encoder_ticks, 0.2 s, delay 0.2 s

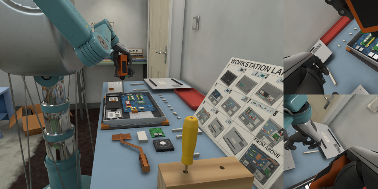R joints 37 2 -75 107 6 -87 52, 328 111 180, 1 1 -100, 86 50 2, 36, tips 16 20 124, 21 71 125, 4 71 125. L joints -9 41 -25 122 8 -60 39, 346 246 89, 0 -1 -100, -100 8 0, 28, tips 16 -17 107, 16 -77 107, 6 -44 74. Torso joints 465. Base. Camera 267 -908 348, 15 94 -30, 99 -16 0
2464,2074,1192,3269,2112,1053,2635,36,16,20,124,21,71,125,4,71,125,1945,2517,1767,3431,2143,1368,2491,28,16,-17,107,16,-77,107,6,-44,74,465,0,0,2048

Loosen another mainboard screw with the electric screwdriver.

2453,2079,1185,3252,2101,1077,2638,21,18,49,116,20,51,119,4,61,122,1947,2516,1767,3429,2145,1368,2491,28,16,-17,107,16,-76,108,6,-44,74,465,0,0,2048
